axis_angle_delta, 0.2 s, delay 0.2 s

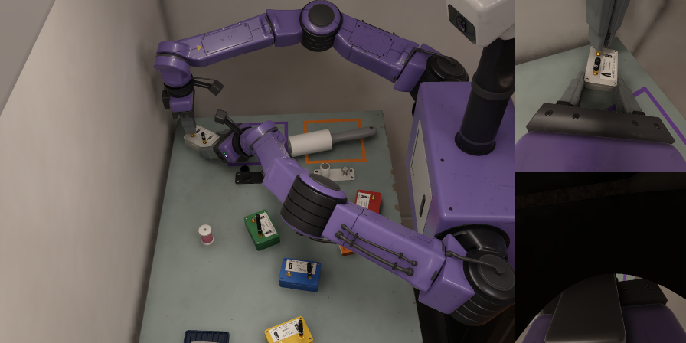R 649 -254 863, 0 0 -100, 12 -99 0, 7. L 592 -231 822, 70 -45 -55, -54 -84 0, 54. Base. Camera 319 694 1815, 12 -64 -76, -99 -8 -8

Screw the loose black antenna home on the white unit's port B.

right position: 0.0 0.0 0.0; rotation: 0.00 0.00 1.00 29.8; gripper: 2.2
left position: 0.0 0.0 0.0; rotation: 0.37 -0.91 -0.16 0.2; gripper: 4.4
base: 0.0 0.0 0.0
